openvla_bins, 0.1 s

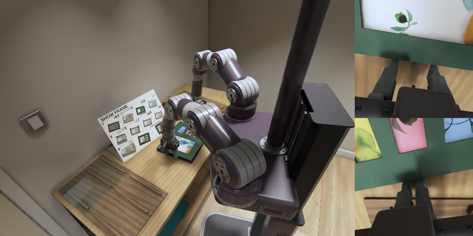R 137 39 1325, 9 79 60, -86 -25 46, 11. L -35 216 1107, 8 80 60, 85 26 -45, 50. Base. Camera 870, -9 -80 -60

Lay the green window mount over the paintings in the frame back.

129 126 129 128 128 128 0 126 129 126 128 128 128 135 128 128 128
